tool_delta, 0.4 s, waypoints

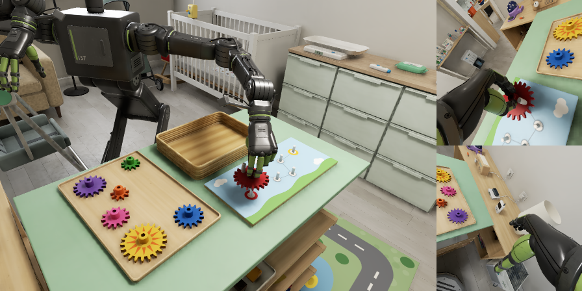R -538 320 786, 0 100 0, -18 0 -98, 96, tips 15 -12 123, 21 106 124, 4 106 125, -13 107 122, -28 104 102. L 119 493 626, -1 100 -1, -7 1 100, 15, tips 16 -29 124, 25 -58 126, 6 -60 125, -10 -42 56, -22 -42 51. Camera 605, 3 55 83, 100 -5 0

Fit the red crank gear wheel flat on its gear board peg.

R500500500 L491500522500500498486t502479493i497512496m499510495r500500500l501501500
